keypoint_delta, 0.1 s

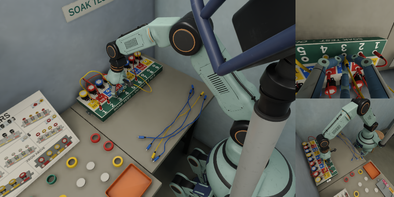R -180 719 656, -18 98 -9, -92 -20 -34, 6, tips 0 -10 147, 10 7 146, -8 7 146. Base. Camera 781, -2 76 65, 100 3 0

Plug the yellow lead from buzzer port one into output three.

R500509500495499498505501502t500515492i481488487m518494490 B500500500
